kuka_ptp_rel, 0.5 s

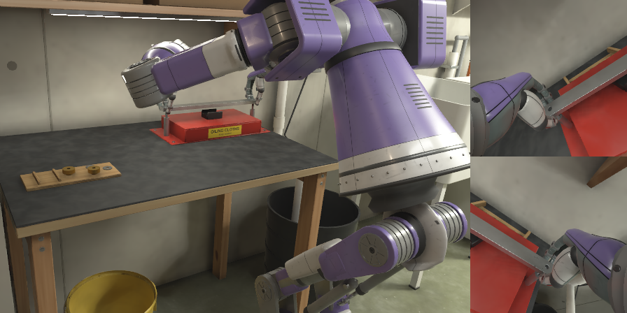R joints 109 44 -90 100 39 -62 69, 623 -151 97, 10 0 -99, 99 0 10, 23, tips 15 25 124, 24 62 126, 7 63 125, -10 42 56. L joints 84 46 -58 101 34 -68 51, 619 198 95, 12 0 -99, -99 -1 -12, 23, tips 15 -27 124, 24 -64 125, 7 -64 125, -11 -43 55. Torso joints 358. Base. Camera -628 777 433, 77 -53 -34, -55 -83 7

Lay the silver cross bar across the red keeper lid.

R: PTP_REL {A1 -0.50, A2 -0.17, A3 -0.06, A4 -0.29, A5 -0.52, A6 0.31, A7 0.21}
R: GRIP(8.1)
L: PTP_REL {A1 -0.36, A2 -0.10, A3 -0.05, A4 -0.28, A5 -0.33, A6 0.42, A7 0.04}
L: GRIP(8.3)
